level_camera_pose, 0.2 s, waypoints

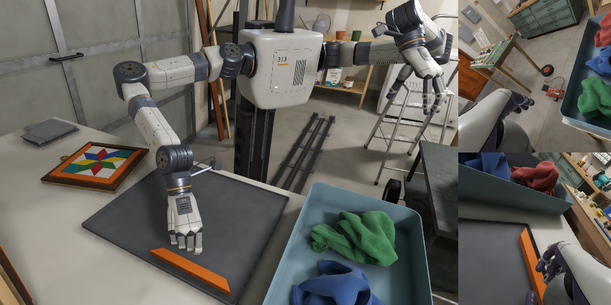R -75 558 473, 1 100 1, 31 0 -95, 19, tips 17 23 107, 17 70 108, 7 44 74, -10 40 66, -22 39 59. L 489 249 696, 0 100 0, -38 0 93, 96, tips 15 12 123, 21 -106 124, 4 -106 125, -13 -107 122, -28 -104 102. Base. Camera 608, 1 52 86, 100 -3 0
R481640368501600501531500405019t500500500i500500500m500500500r500500500l500500500 L622562424500600500462500593096t500500500i500500500m500500500r500500500l500500500 B500500500

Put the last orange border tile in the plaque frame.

R481640361500600500481500402019t500500501i501500500m500500499
